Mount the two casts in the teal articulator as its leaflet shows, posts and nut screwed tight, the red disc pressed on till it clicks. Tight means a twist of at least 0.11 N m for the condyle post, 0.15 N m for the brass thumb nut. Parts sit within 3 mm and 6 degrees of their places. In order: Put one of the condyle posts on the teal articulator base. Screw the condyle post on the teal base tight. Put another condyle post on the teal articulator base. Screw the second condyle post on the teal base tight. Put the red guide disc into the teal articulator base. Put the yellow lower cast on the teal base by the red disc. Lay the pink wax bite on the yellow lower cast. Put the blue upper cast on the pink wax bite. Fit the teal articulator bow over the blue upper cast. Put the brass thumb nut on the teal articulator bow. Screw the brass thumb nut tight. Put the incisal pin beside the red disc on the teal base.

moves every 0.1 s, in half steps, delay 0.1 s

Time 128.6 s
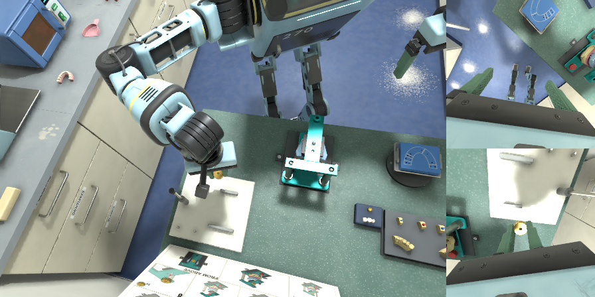C565 R475661306499600500401499487025e421619356 L591633350500600499403500475110e655598387

R605462522e555470455
R606468523e561468456
R608468524500502500500e567468457
R610468524e572466460
R611470523
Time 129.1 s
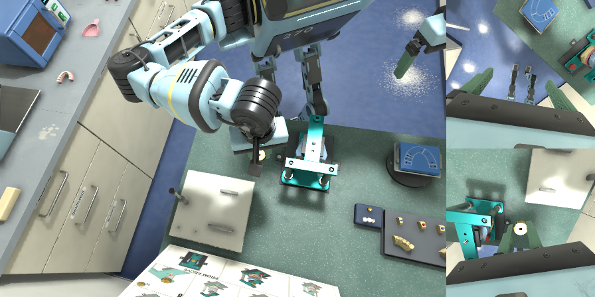C565 R500652311498600500401498488025e434612347 L591634349500600499403500475110e655598387

R607474521501500498500
R595484518
R576496515
R547512510
R522518505
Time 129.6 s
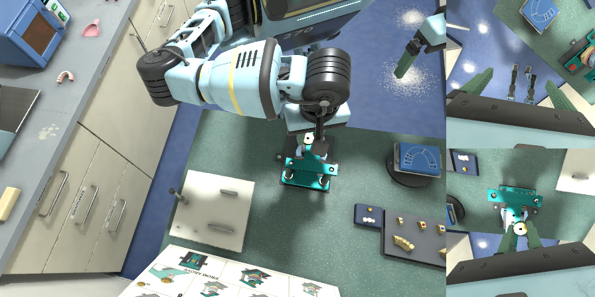C565 R527646316499600500401499489025e455606338 L591633349500600499403500475110e655598387

R506514501
hold
hold
hold
R500502500
R500506500
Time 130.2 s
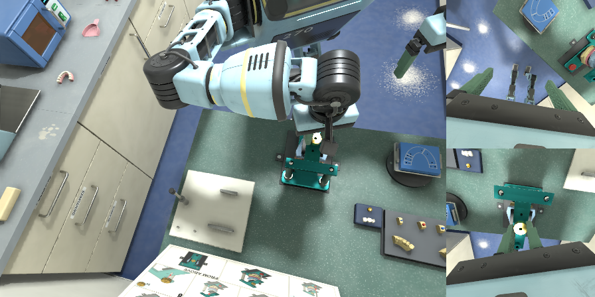C565 R530649317499600500401499488025e457607337 L591633350500600499403500475110e655598387

R500510500e500500500
R500510500e500500500
R500508500
R500508500
R500508500
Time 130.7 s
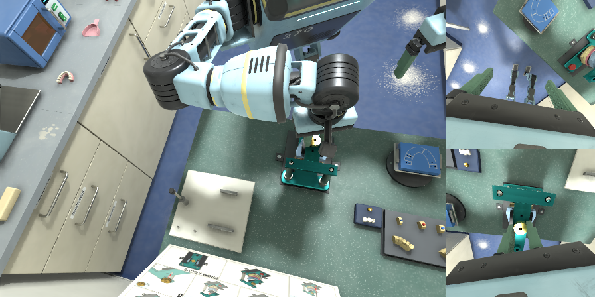C565 R530651317499600500401499489025e457607337 L591633349500600499403500475110e655598387

R500508500
R500508500
hold
R500500500
hold
hold
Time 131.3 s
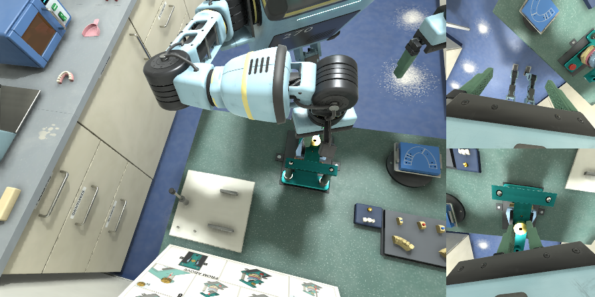C565 R530652317499600500401499489025e456608337 L591633349500600499403500475110e655598387

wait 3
R500504500
R500508500502508501500
R500510500503542499500
R500510500503578499500
R500510500503596499500e497488505
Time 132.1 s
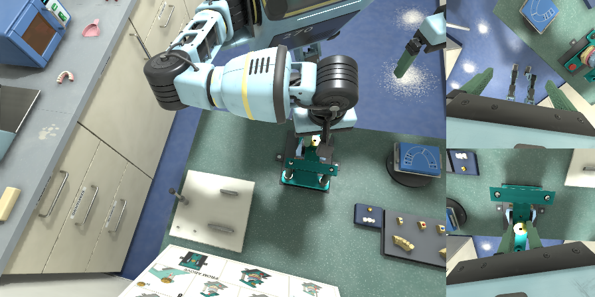C565 R530652317499600500400499501025e456608337 L591633350500600499403500475110e655598387

R500510500502600501500
R500510500502600501500
R500510500503600499500
R499510502503600499500e497488505
R499510502503594499500e499484506
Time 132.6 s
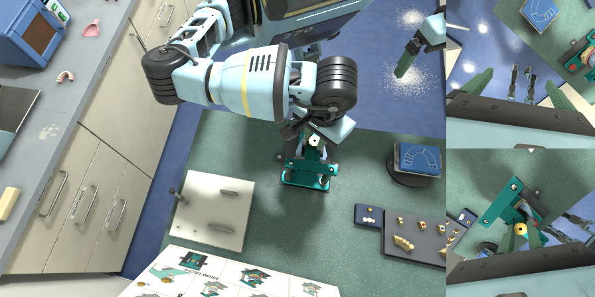C565 R530652317500600501439499579025e456605338 L591633350500600499403500475110e655598387

R499510502502560501500
hold
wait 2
R500500500500500500500
hold
hold
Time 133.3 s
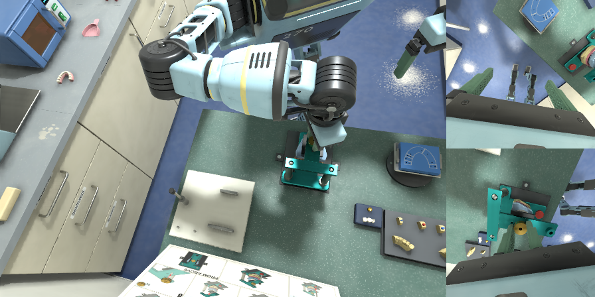C565 R530652317500600500479500598025e456602339 L591634349500600499403500475110e655598387

hold
R500500500500500500513
hold
hold
hold
R500500500500484500500
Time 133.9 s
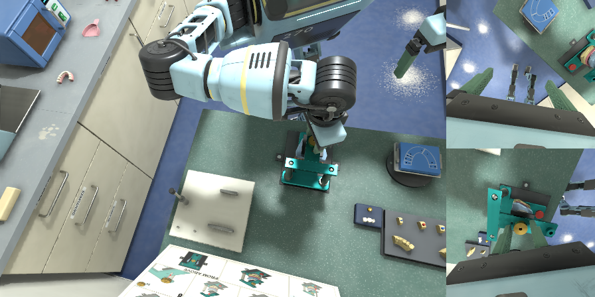C565 R530652317500600500479500598038e456602339 L591633349500600499403500475110e655598387

R500500500500440500500
R499500502500404500500
R499500502499388502500e501516494
R500500500499386502500
R500500500499386502500e506512494
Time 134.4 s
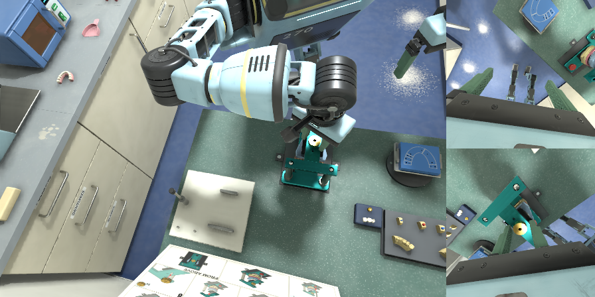C565 R530652317499600501414499551038e456606338 L591633349500600499403500475110e655598387

R498500499499386502500
R500500500499386502500
R500500500499386502500e503514495
R501500498500386500500
R498500499502386501500e502510497
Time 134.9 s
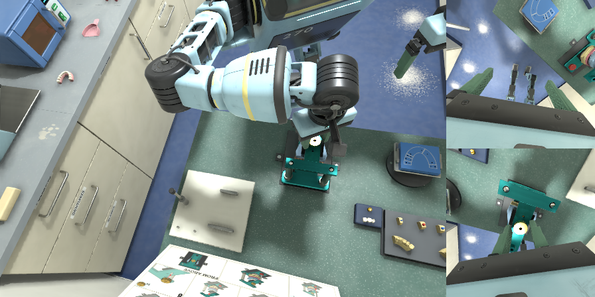C565 R530652317498600499409498460038e457609336 L591633349500600499403500475110e655598387

R498502499501388503500
R500500500499388502500
R500500500499386502500e502510497
R500500500500386500500
R500500500500386500500
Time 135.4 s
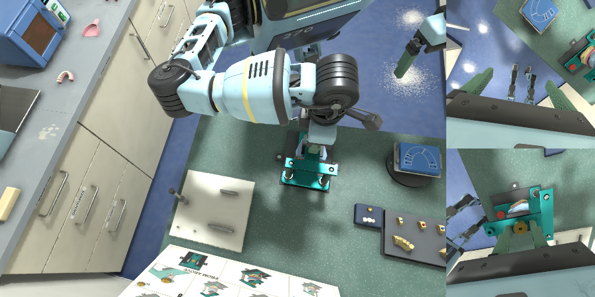C565 R530652317498600499500499400038e457613335 L591633349500600499403500475110e655597387

R500502500500386500500e499514497
R501500498499386502500
R501500498499386502500
R500500500500386500500e501508498
R498500499502386501500
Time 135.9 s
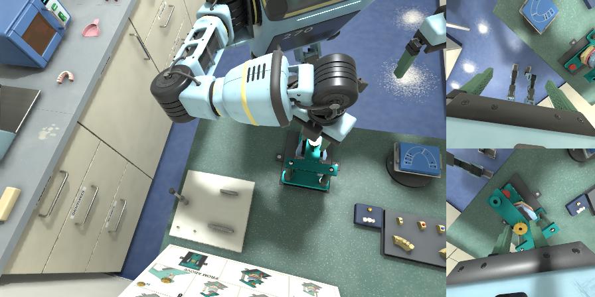C565 R530652317500600499587500451038e457617334 L591633349500600499403500475110e655598387

R498500499499386502500
R500500500499386502500e502512497
R502500501500388500500
R500500500500388500500e501508498
R500502500502386501500
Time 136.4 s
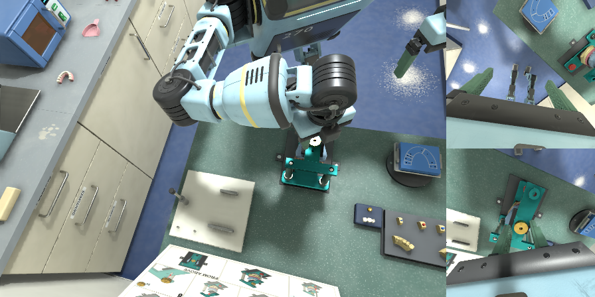C565 R530652317500600499591500542038e458619334 L591633350500600499403500475110e655597387

R500500500500402500480
R500500500500446500500
hold
hold
R500502500e499490502
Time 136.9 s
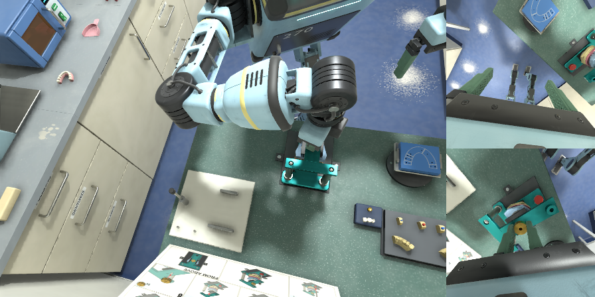C565 R530652317500600500554500584025e458622333 L591633350500600499403500475110e655598387

R500506500500500500492e496488503
R500510500500518500500e494484503
R500510500500562500500e494482506
R500510500502598501500e495484504
R500510500502612501500e499492502
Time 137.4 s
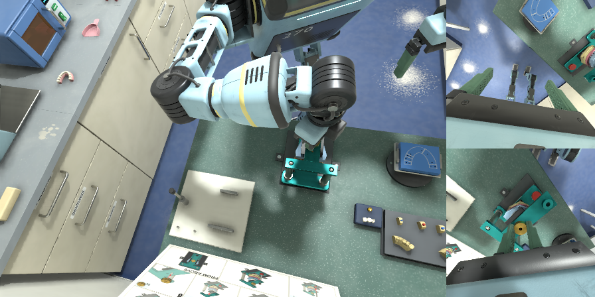C565 R530652317500600500576500565024e457618334 L591634350500600499403500475110e655598387

R500510500502614501500e496494503
R500510500503616499500e496494503
R502510501503616499500e498488503
R502510501503616499500
R502510501503614499500
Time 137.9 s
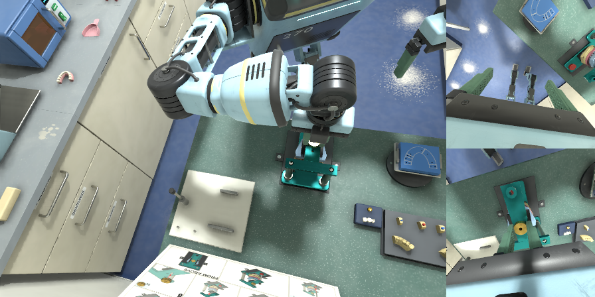C565 R529652317500600499594500466024e457614335 L591633350500600499403500475110e655598387

R502510501503614499500
R502510501503616499500e495488504
R502510501503616499500e497482505
R502510501501616498500
R502510501501616498500
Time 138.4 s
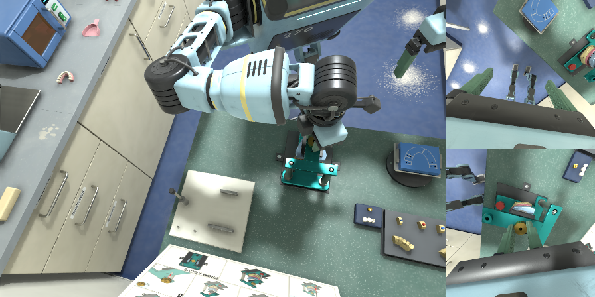C565 R529652317499600499516500401024e456610336 L591633350500600499403500475110e655598387

R502510501503614499500e498492503
R502510501503614499500e497486505
R502510501501616498500e497486505
R502510501501616498500e497488505
R502510501502614497500e497490505
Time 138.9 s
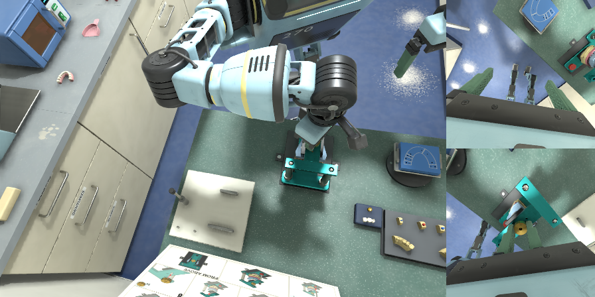C565 R529652317499600499422499437024e456606337 L591633350500600499403500475110e655597387

R502510501502612497500e497488505
R501510503501612498500e499496502
R501510503503614499500e499496502
R502510501504614497500
R503510502501614498500
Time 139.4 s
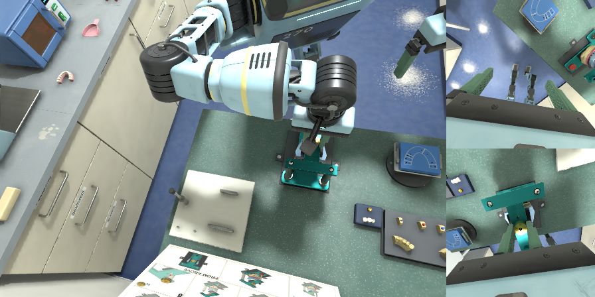C565 R529652317499600499406499535024e456603339 L591633350500600499403500475110e655598387

R503510504501616498500
R501510503502616497500e498484508
R502510501502602497500e500480509
R503510502503560499500e501492503
hold
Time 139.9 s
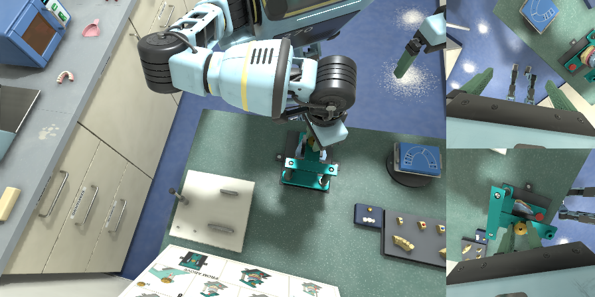C565 R529652317499600500478500598024e456598341 L591633350500600499403500475110e655598387

R501510503
hold
R501500498500500500500
hold
hold
hold
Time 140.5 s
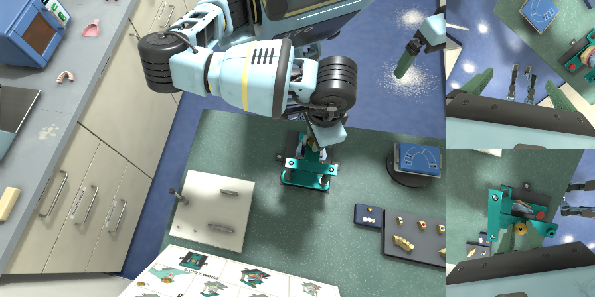C565 R529652317499600500479500598024e456598341 L591633350500600499403500475110e655598387

R502500501500500500513
hold
R500500500
hold
R500500500500492500500
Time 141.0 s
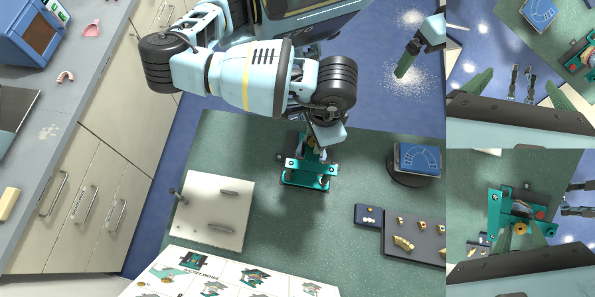C565 R530652317499600500479500598037e456598341 L591633349500600499403500475110e655598387

R501500503500454500500
R501500503500412500500
R499500502500390500500e497518494
R498500499500386500500
R498500499500386500500e499518493
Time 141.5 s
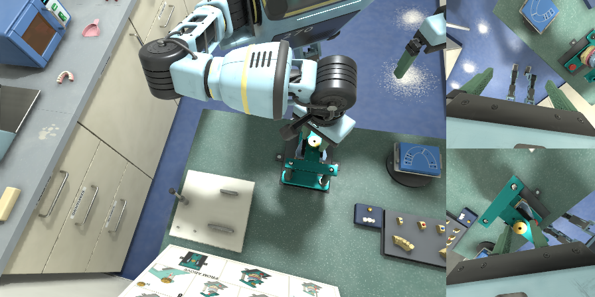C565 R530652317500600500417500556037e456602339 L591633349500600499403500475110e655598387

R498502499500388500500
R498500499497388501500e498516495
R500502500497386501500
R500500500500386500500e500514496
R500502500500386500500
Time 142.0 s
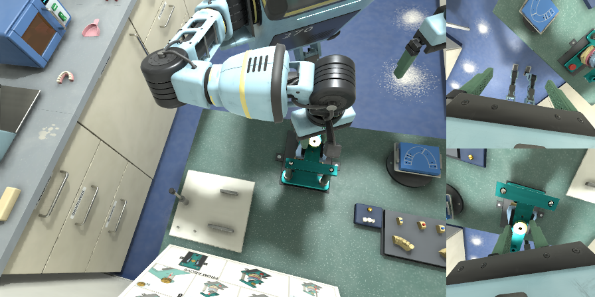C565 R529652317500600500406500466037e456606338 L591633350500600499403500475110e655598387

R501500498500386500500
R500500500499386502500e503514495
R498500499497386501500
R500500500497386501500e502510497
R501500498500386500500
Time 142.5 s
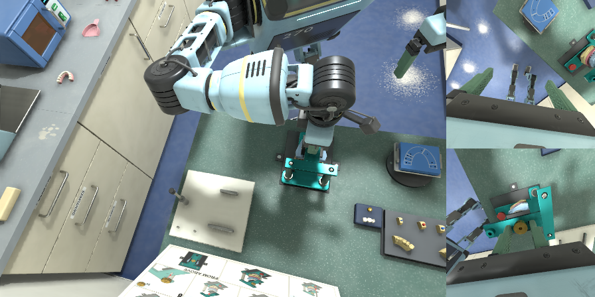C565 R529652317500600500484500401037e456611336 L591633350500600499403500475110e655598387

R501500498500386500500e505510496
R500502500499386502500
R500500500497386501500
R500500500500386500500e505512496
R500500500500388500500
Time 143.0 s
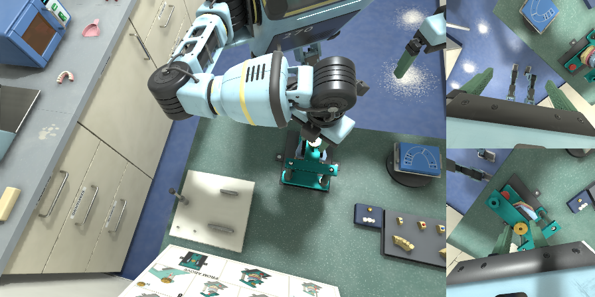C565 R529652317500600500578500438037e457615335 L591633350500600499403500475110e655598387

R500500500498388499500
R500502500498386499500e501508498
R500500500497386501500
R500500500499386502500
R500500500500386500500e504512497
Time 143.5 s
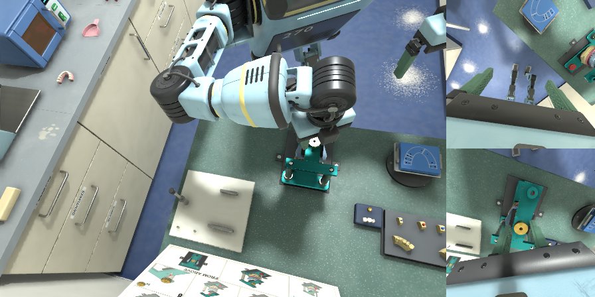C565 R529652317499600500588500547037e457618334 L591633350500600499403500475110e655597387

R501500498500394500480
R500500500500434500500
R500500500500476500500
hold
hold
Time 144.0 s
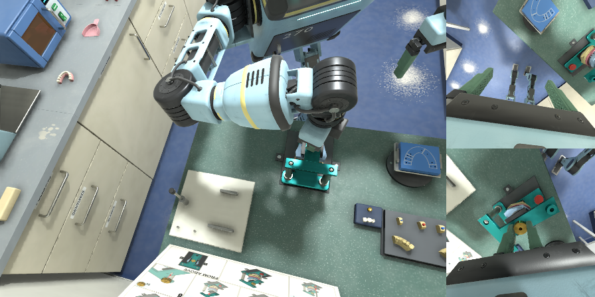C565 R530652317500600500554500584025e458620334 L591633350500600499403500475110e655598387

R500504500500500500492e497494501
R500508500500508500500e493484505 Le498498499
R500510500500546500500e489478508
R500510500500590500500e492480507
R500510500500610500500
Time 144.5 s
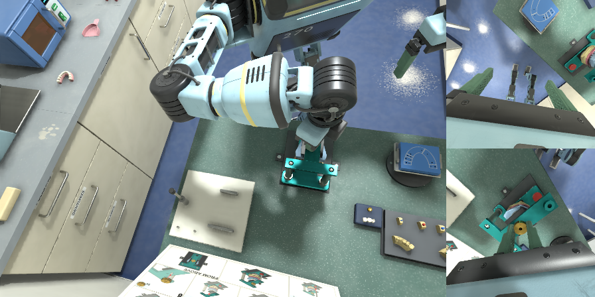C565 R530652317500600500572500569024e457616334 L591634350500600499403500475110e655598387

R500510500500614500500
R500510500501616498500e499492502
R500510500501616498500e493488505
R502510501501616498500e495488504
R502510501503616499500e498490503
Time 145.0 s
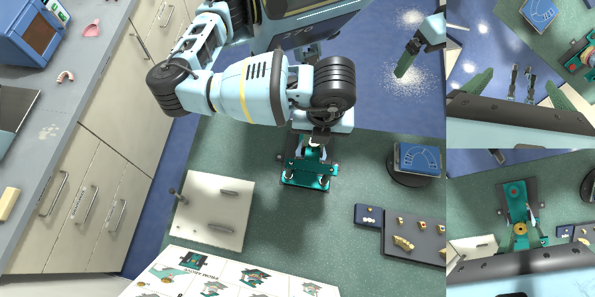C565 R529652316500600499592500462024e456612336 L591634350500600499403500475110e655598387

R502510501503614499500e498490503
R502510501501614498500e498490503
R502510501501616498500e498490503
R502510501503616499500e498490503
R502510501503616499500e498490503
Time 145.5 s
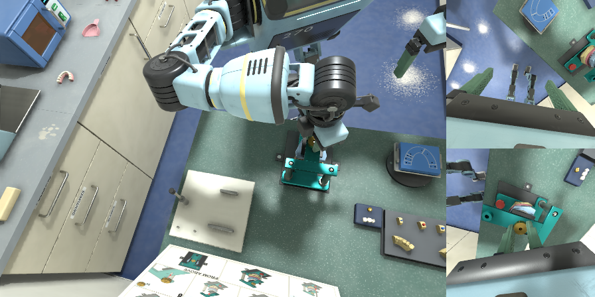C565 R529652317500600500522500403024e456609337 L591633350500600499403500475110e655597387

R502510501501614498500e497488505
R502510501501614498500e497488505
R502510501503616499500e500488504
R502510501503614499500
R502510501501610498500
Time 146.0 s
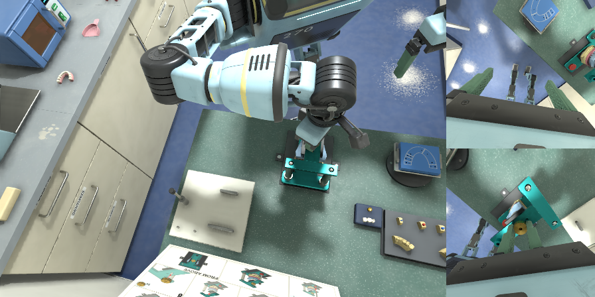C565 R529652317499600500420499440024e456604338 L591633350500600499403500475110e655598387

R502510501501612498500
R502510501501614498500
R502510501501614498500
R502510501502616497500e499486506
R502510501502616497500e498482508
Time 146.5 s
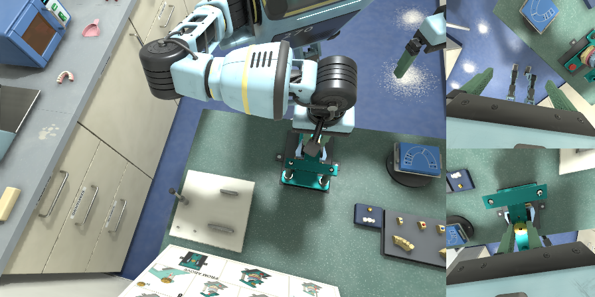C565 R529652317499600499404499529024e456602339 L591633350500600499403500475110e655598387

R502510501501616498500e501484507
R502510501501614498500e501484507
R502510501501610498500e501484507
R501510503501574498500e500490504
hold
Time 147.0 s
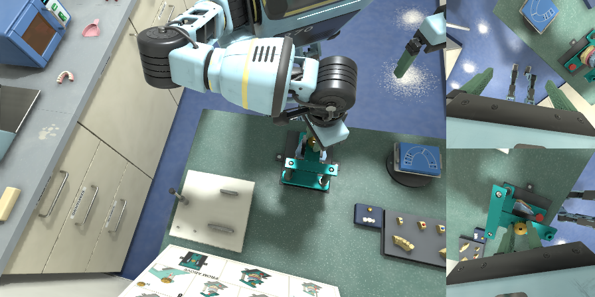C565 R529652317499600499473500596024e457596342 L591633350500600499403500475110e655597387

hold
hold
R500500500500500500500
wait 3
R500500500500500500513
hold
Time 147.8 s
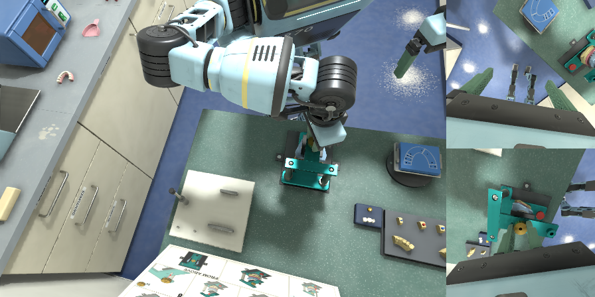C565 R529652317500600499478501598034e457595342 L591633350500600499403500475110e655597387

hold
hold
R500500500500488500500
R502500501500446500500
R502500501500406500500
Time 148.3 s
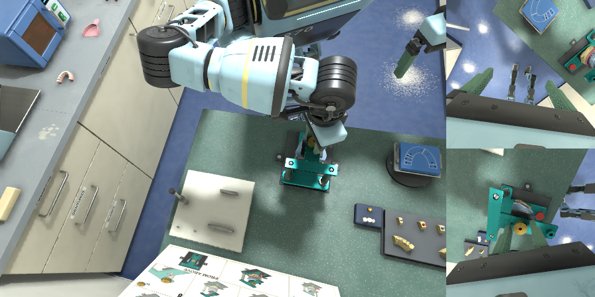C565 R529652317500600499470500596037e457596342 L591633350500600499403500475110e655597387

R500500500500388500500e498520492
R498500499500386500500
R498500499500386500500e497516494
R500500500499386502500
R500500500499386502500
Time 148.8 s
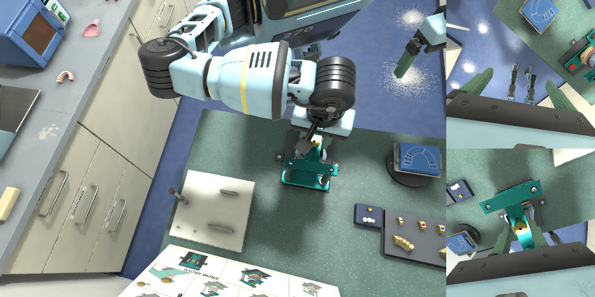C565 R529652317500600500403500524037e456601340 L591633350500600499403500475110e655597387

R500502500500386500500e501516494
R500500500500388500500
R499500502498386499500
R500502500497386501500e498518495
R498502499499386502500
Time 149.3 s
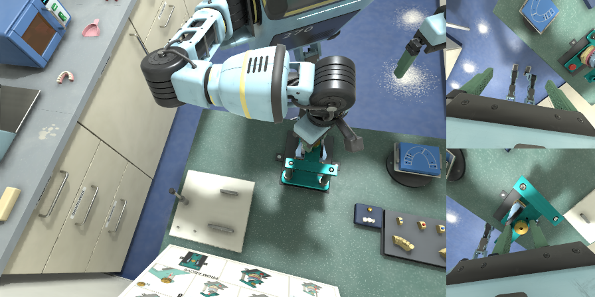C565 R529652317500600500439500420037e456607337 L591633350500600499403500475110e655597387

R500500500499386502500e503514495
R501500498500386500500
R500500500500386500500e503514495
R500500500500388500500
R500500500497388501500e502510497
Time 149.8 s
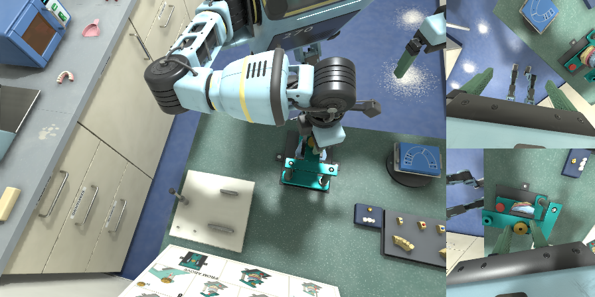C565 R529652317500600500530500405037e456610336 L591633349500600499403500475110e655597387

R500500500497386501500
R500500500498386499500
R500502500500386500500e502512497
R501502498499386502500
R501500498497386501500
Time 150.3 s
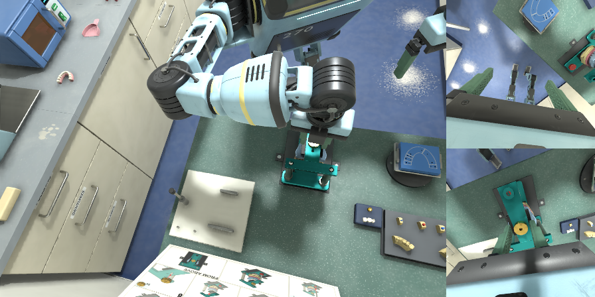C565 R529653317500600500598500479037e456614335 L591633349500600499403500475110e655597387

R500500500500386500500e501508498
R498500499500386500500
R500498500500386500500
R500500500500400500480
R500500500498442499500
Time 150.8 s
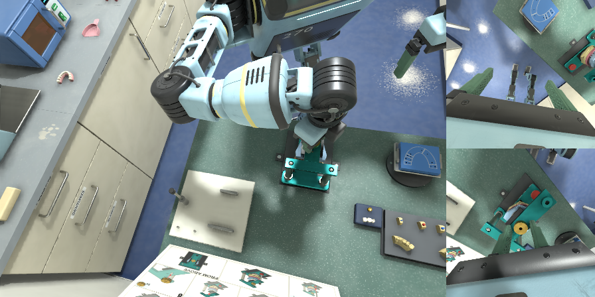C565 R530652317500600500567500574037e457617334 L591633350500600499403500475110e655598387

Re496494503
hold
R500502500
R500506500500500500492
R500508500500514500500
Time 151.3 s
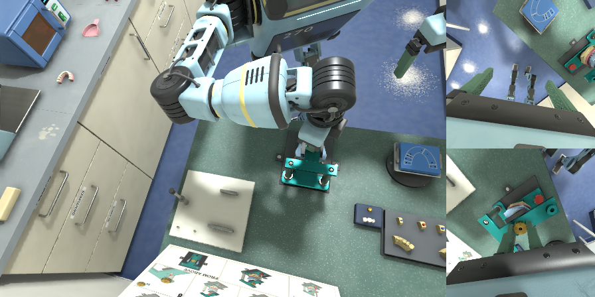C565 R530652317500600500554500584025e457617334 L591633350500600499403500475110e655597387

R500510500502556501500
R500510500502596501500
R500510500502612501500e496494503
R500510500503614499500e495486504
R500510500501616498500
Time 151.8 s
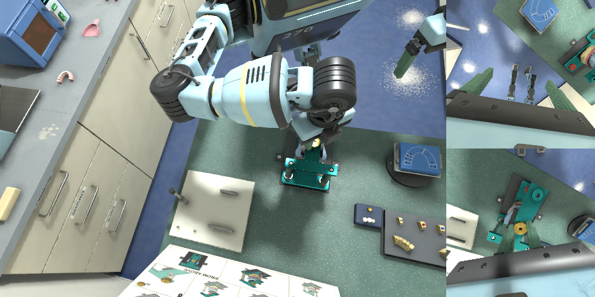C565 R530652316500600500598500520024e457615335 L591633350500600499403500475110e655598387

R500510500503616499500
R500510500503616499500
R502510501503616499500e495488504
R502510501501616498500e495488504
R502510501501614498500e498488503
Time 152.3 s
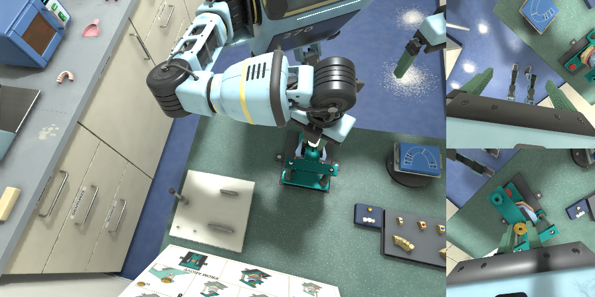C565 R529653316500600500573500432024e456613335 L591633350500600499403500475110e655598387

R502510501503614499500e498490503
R502510501503616499500e498490503
R502510501501616498500e498490503
R502510501501616498500e498490503
R502510501503616499500e498490503
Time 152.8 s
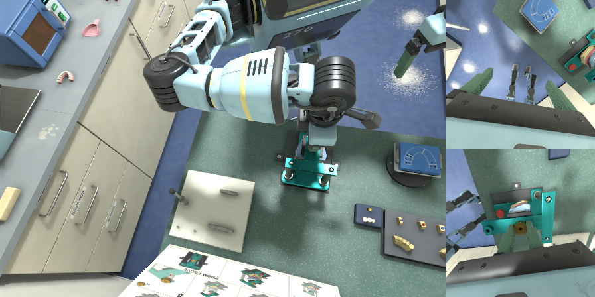C565 R529653317499600499477499403024e456609337 L591633350500600499403500475110e655597387

R502510501503614499500e498490503
R502510501501614498500e497488505
R502510501501616498500e497488505
R502510501502616497500e500488504
R502510501502616497500e499484506
